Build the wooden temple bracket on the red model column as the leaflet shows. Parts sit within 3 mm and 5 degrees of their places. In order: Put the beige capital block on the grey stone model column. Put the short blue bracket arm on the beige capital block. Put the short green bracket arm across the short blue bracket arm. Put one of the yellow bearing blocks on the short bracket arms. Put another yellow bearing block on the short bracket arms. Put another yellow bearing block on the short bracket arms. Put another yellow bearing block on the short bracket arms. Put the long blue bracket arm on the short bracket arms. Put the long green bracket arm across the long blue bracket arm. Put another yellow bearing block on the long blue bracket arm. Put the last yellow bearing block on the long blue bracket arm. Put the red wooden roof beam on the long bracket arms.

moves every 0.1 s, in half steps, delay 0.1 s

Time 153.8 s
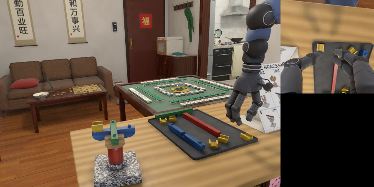C516 R597584438496600501407497464043t500467677i515532678m485532678e695448430

R526534508
R511524502
R502510499
hold
hold
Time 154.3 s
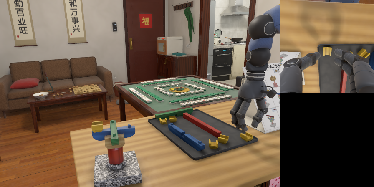C516 R603591439497600499406497467043t500467677i515532678m485532678e699453430

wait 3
R498496497
hold
hold
R498508497
R498520497
R499532498
R499536498t500504500i500495500m500495500
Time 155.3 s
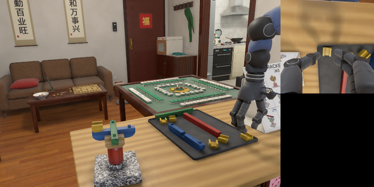C516 R602593439497600499406497467043t500467677i515532678m485532678e699454430

R499530496t500505500
R499520496t500505500i500495500m500495500
R500508497t500501500i500498500m500498500e494506502
Rt500505499i500495499m500495499
Rt500502500i500498500m500498500
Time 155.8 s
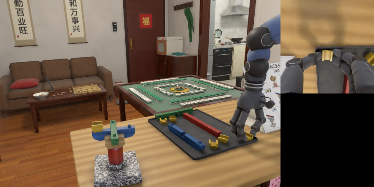C516 R602600439497600499406497467033t500471676i515527678m485527678e697458432

Rt500505499i500496499m500496499
R499498498t500508497i500494498m500494498
R499496498t500511496i500491497m500491497
R499482498
R498466497t500510497i500491498m500491498
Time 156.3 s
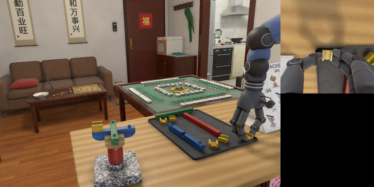C516 R602600439497600499406497467027t500475676i515525677m485525678e697458432

R491454494
R480448493
R464448489506502501500e477470499
R449452485510504503500
R436456480519504506500
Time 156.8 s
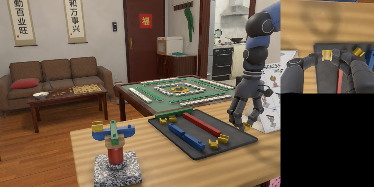C516 R597588438496600502405497468027t500474676i515524678m485524678e696452430

R425460476527504510500
R423466473531504512500e446484510
R424472474532504513500e436482510
R419476475533504515500e422488513
R413476472532504516500e411492514
